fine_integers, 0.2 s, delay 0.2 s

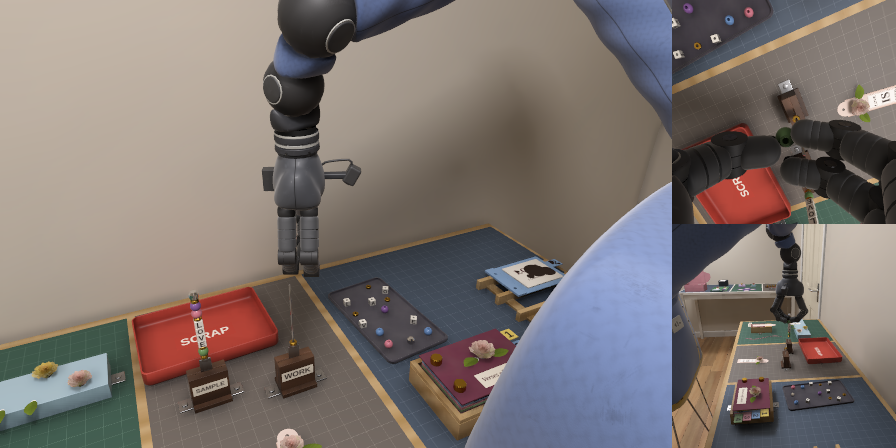R 543 81 224, -1 0 -100, -87 50 1, 3, tips 0 -14 159, 15 14 161, -15 8 158. Camera -28 330 609, 78 -42 -46, -48 -88 -1
54255,8062,22365,15682,-27088,-26,273,0,-1399,15879,1517,1425,16059,-1517,824,15841

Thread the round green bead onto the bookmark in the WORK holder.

53939,11594,23159,15248,-27360,-170,40,0,-1055,15682,1517,1010,15816,-1517,796,15822
